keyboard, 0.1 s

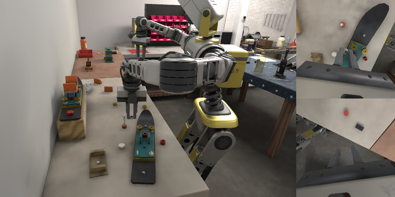R -37 302 1297, 0 100 0, -82 0 58, 34. L -54 412 712, -1 100 1, 99 1 14, 16. Base. Camera 514, 1 42 91, 100 -3 0

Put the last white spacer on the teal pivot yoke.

L> d6 s24 x16
